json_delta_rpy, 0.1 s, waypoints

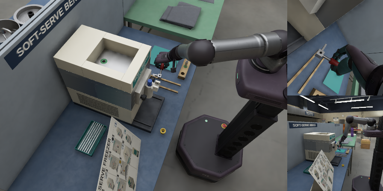R 528 -92 173, -6 -30 -95, 100 4 -7, 17, tips 15 30 124, 23 62 125, 6 62 125, -10 42 56, -22 41 51. Base. Camera 405 802 1188, 14 -53 -83, -95 -31 4

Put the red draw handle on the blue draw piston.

{"arm": {"position": {"x": -39.6, "y": 12.6, "z": 32.3}, "rotation": {"roll": -7.3, "pitch": 1.4, "yaw": 1.1}, "grip": 0.02, "thumb": {"thumb_x": 2.7, "thumb_y": 25.2, "thumb_z": -9.8}, "index": {"index_x": -1.8, "index_y": -13.6, "index_z": -4.8}, "middle": {"middle_x": -0.3, "middle_y": -11.3, "middle_z": -5.1}, "ring": {"ring_x": 0.7, "ring_y": -0.6, "ring_z": 0.4}, "little": {"little_x": 0.8, "little_y": -0.9, "little_z": 0.9}}, "base": {"forward": -0.2, "left": -0.4, "turn_left": 0.0}}
